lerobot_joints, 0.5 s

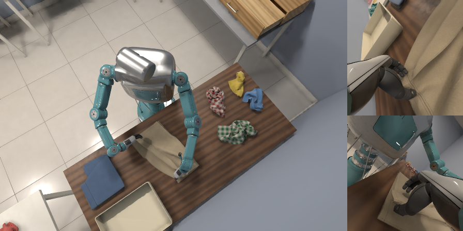R joints 69 18 -66 57 117 -92 -98, 464 -50 39, -24 29 -93, -60 71 37, 51, tips 15 14 124, 21 80 125, 4 80 125. L joints 70 25 -38 49 50 -72 -36, 669 315 38, -8 29 -95, -75 62 25, 51, tips 15 -14 125, 21 -79 125, 4 -80 125. Torso joints 247. Base. Camera 679 256 1487, -29 -3 -96, -11 99 0
{"right_j1.pos": 69.4, "right_j2.pos": 17.6, "right_j3.pos": -66.5, "right_j4.pos": 56.6, "right_j5.pos": 117.2, "right_j6.pos": -91.7, "right_j7.pos": -98.0, "right_grip.pos": 53, "right_thumb_x.pos": 15.2, "right_thumb_y.pos": 13.7, "right_thumb_z.pos": 124.3, "right_index_x.pos": 20.9, "right_index_y.pos": 79.8, "right_index_z.pos": 124.9, "right_middle_x.pos": 4.0, "right_middle_y.pos": 79.7, "right_middle_z.pos": 125.0, "left_j1.pos": 69.8, "left_j2.pos": 25.3, "left_j3.pos": -38.1, "left_j4.pos": 49.0, "left_j5.pos": 50.0, "left_j6.pos": -72.4, "left_j7.pos": -36.4, "left_grip.pos": 53, "left_thumb_x.pos": 15.2, "left_thumb_y.pos": -13.9, "left_thumb_z.pos": 124.5, "left_index_x.pos": 20.9, "left_index_y.pos": -79.4, "left_index_z.pos": 125.2, "left_middle_x.pos": 4.4, "left_middle_y.pos": -79.6, "left_middle_z.pos": 125.2, "t1.pos": 247.3, "forward.pos": 0.0, "left.pos": 0.0, "turn_left.pos": 0.0}

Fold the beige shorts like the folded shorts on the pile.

{"right_j1.pos": 71.6, "right_j2.pos": 19.3, "right_j3.pos": -65.1, "right_j4.pos": 59.3, "right_j5.pos": 117.7, "right_j6.pos": -93.0, "right_j7.pos": -94.4, "right_grip.pos": 53, "right_thumb_x.pos": 15.1, "right_thumb_y.pos": 13.5, "right_thumb_z.pos": 124.4, "right_index_x.pos": 20.9, "right_index_y.pos": 79.7, "right_index_z.pos": 124.8, "right_middle_x.pos": 4.0, "right_middle_y.pos": 79.5, "right_middle_z.pos": 124.9, "left_j1.pos": 70.2, "left_j2.pos": 26.3, "left_j3.pos": -37.5, "left_j4.pos": 54.4, "left_j5.pos": 49.6, "left_j6.pos": -75.6, "left_j7.pos": -32.1, "left_grip.pos": 52, "left_thumb_x.pos": 15.1, "left_thumb_y.pos": -14.1, "left_thumb_z.pos": 124.5, "left_index_x.pos": 21.5, "left_index_y.pos": -79.9, "left_index_z.pos": 125.1, "left_middle_x.pos": 4.1, "left_middle_y.pos": -80.2, "left_middle_z.pos": 125.5, "t1.pos": 247.3, "forward.pos": -0.2, "left.pos": 0.2, "turn_left.pos": 0.0}
